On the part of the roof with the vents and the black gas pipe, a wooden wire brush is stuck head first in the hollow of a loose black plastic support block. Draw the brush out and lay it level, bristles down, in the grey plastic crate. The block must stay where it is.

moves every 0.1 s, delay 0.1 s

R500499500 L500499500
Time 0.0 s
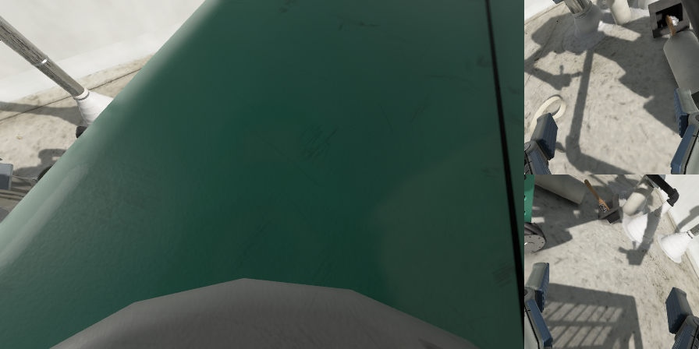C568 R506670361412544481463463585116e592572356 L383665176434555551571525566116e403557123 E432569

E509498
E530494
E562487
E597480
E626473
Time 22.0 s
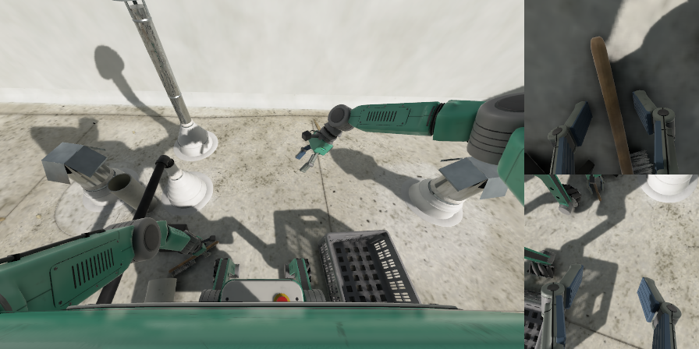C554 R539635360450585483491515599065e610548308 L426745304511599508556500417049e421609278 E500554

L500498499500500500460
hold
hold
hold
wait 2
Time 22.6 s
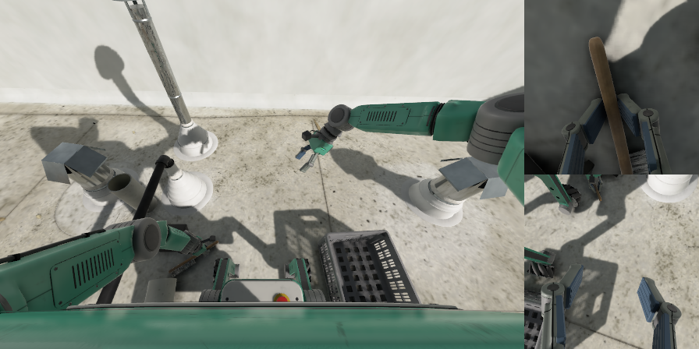C554 R539635360450585483491515599065e610548308 L426745304511599508556500417014e421609278 E500554

hold
R499499499 L499496499
R494500497498501500500 L498489499
R487502494496502500500 L498479499
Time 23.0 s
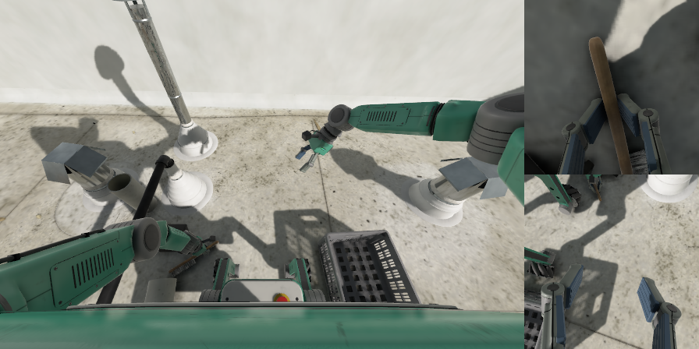C554 R539635360450585483491515599064e610548308 L426745303512599508556500417014e420609279 E500554

R479503492493503501500 L499471500
R475504490492503501500 L501466499
R471505489491504501500 L501461499
R470505488490504501500 L501456499
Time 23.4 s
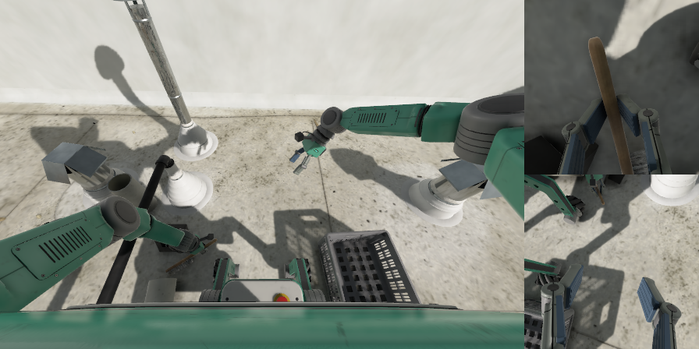C554 R532636358448582477494523597064e605550310 L426735304511599509556501417014e406598288 E500554

R469505488490504501500 L501453499
R470505488490504501500e476516503 L501453498
R470506487490504501500e477517501 L503454499500501500500
R470506487490505501500e476517501 L508456501502502500500
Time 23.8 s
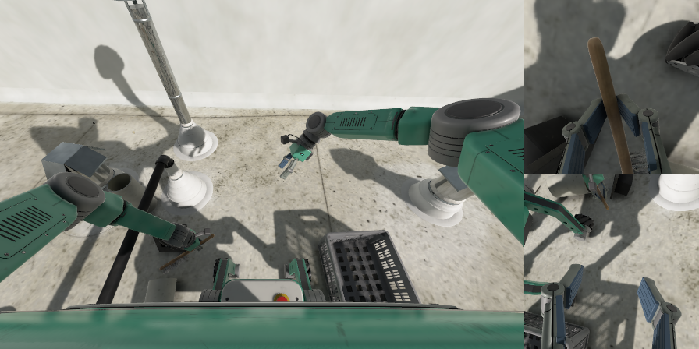C554 R520639353446578469500537593064e595555312 L427717304512599509556501417014e391584294 E500554

R470505487490504501500e475515500 L521460505506504501500
R471504487490504501500e475514500 L533464509509507502500e503486509
R471504485490504501500e475515499 L543468511512509503500e513493512
R471503485490504501500 L546470514513509502500
